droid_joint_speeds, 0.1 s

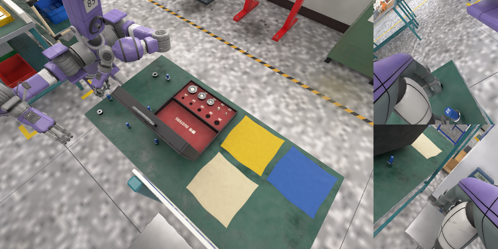R joints 141 86 -61 102 -84 96 -172, 440 -420 242, 0 0 -100, 98 18 0, 96, tips 15 -12 123, 21 106 124, 4 106 125, -13 107 122. L joints 135 13 -79 129 85 -63 34, 283 -139 99, 0 0 -100, -5 100 0, 38, tips 15 -21 124, 24 -74 125, 6 -75 125, -10 -40 65. Torso joints 264. Base. Camera 1053 -302 919, -30 33 -89, 75 66 -1

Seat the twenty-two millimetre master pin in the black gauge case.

[0.00, 0.00, 0.00, 0.00, 0.00, 0.00, 0.00, 0.00, 0.000, 0.000, 0.000, 0.000, 0.000, 0.000, 0.000, 0.000, 0.000, 0.000, 0.000, 0.000, -0.20, 0.00, -0.23, 0.09, -0.36, 0.08, 0.08, 0.66, 0.000, 0.000, 0.000, -0.003, -0.011, 0.000, 0.000, -0.010, -0.002, 0.000, 0.000, 0.000, 0.000, 0.000, 0.000, 0.00]
